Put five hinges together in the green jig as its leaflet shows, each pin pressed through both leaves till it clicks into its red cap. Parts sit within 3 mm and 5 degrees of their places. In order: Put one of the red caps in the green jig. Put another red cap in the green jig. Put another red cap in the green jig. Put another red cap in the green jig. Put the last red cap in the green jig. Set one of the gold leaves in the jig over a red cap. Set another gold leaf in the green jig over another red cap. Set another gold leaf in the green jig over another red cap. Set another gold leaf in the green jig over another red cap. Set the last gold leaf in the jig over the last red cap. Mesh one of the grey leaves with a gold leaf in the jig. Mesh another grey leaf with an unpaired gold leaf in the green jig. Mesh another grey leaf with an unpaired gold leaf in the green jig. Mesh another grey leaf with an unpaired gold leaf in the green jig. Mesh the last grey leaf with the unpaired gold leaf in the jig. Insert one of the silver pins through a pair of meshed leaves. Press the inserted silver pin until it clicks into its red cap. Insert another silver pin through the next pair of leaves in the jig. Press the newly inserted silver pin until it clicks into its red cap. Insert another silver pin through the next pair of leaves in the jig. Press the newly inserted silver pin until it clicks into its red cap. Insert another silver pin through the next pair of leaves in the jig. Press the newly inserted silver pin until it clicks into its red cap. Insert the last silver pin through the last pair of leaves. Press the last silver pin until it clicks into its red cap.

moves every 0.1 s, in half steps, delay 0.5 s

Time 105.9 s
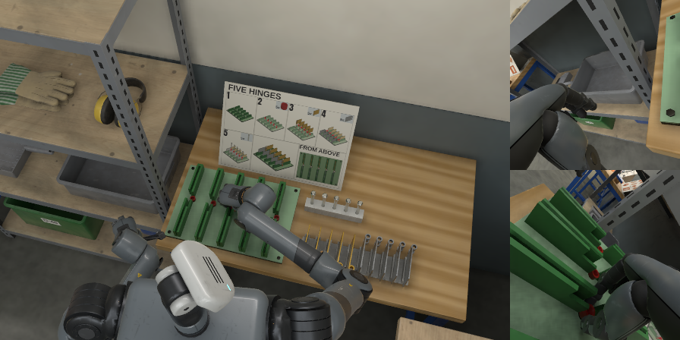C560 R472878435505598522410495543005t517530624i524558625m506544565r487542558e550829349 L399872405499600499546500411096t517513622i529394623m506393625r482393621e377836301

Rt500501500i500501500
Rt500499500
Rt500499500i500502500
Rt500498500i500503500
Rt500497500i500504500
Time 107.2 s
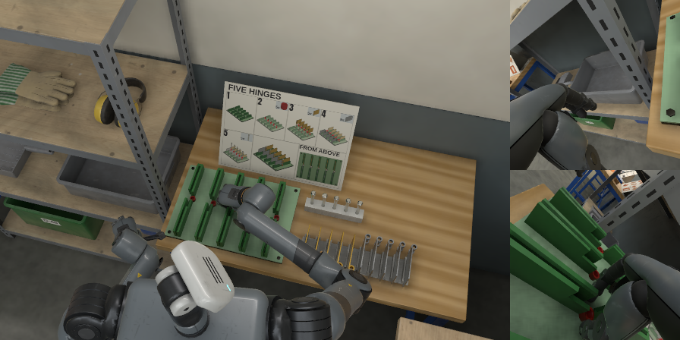C560 R471879435504598522410495543017t516522623i525568625m506544569r487541561e550829349 L399872405499600499546500411096t517513622i529394623m506393625r482393621e377836301

Rt500501500
hold
Rt500502500
hold
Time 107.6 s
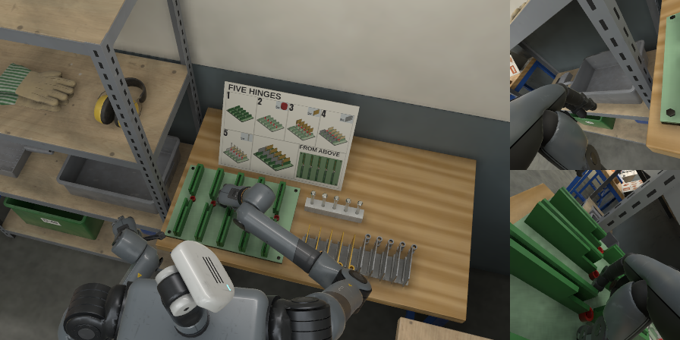C560 R471879435505598522410495543024t517517623i526572625m506544574r487540566e550829350 L399872405499600499546500411096t517513622i529394623m506393625r482393621e377836301

Rt500503500
hold
Rt499503500
hold
R500494500t500502500
R500484500
R500468500t500501500
R501450498t500502500
R499448497
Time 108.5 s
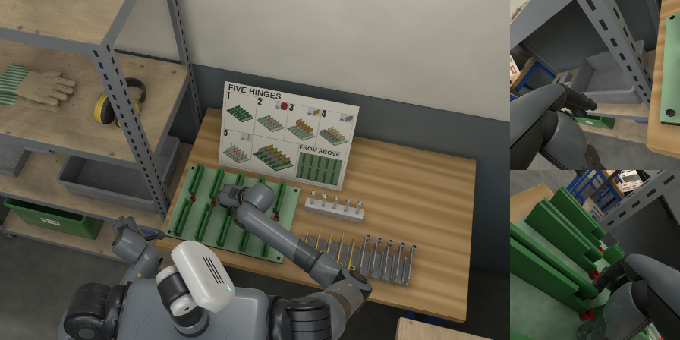C560 R471879435505598522410495543021t517519623i526570625m506544575r487540566e550829349 L399872405499600499546500411096t517513622i529394623m506393625r482393621e377836301

R498462499
R499478502
hold
R500498500
